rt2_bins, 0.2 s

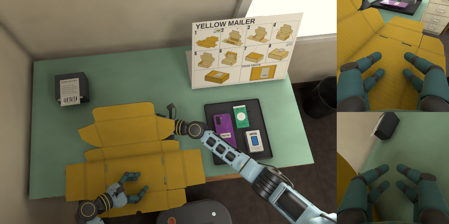R 555 172 50, 38 85 -37, 47 -52 -71, 12, tips 19 -14 131, 19 14 131, -19 14 131, -19 -14 131. L 326 228 30, 33 -81 -49, -92 -38 2, 40, tips 19 28 131, 19 -28 131, -19 -24 131, -19 28 131. Base. Camera 236 149 1104, 31 -7 -95, -17 -99 1

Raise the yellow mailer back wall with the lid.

0 127 129 129 126 129 130 227 128 128 128 128 128 128 128 128 128 128 128 128 128 128 128 127 128 129 181 128 122 128 128 133 128 128 140 127 128 122 128 128 128 128
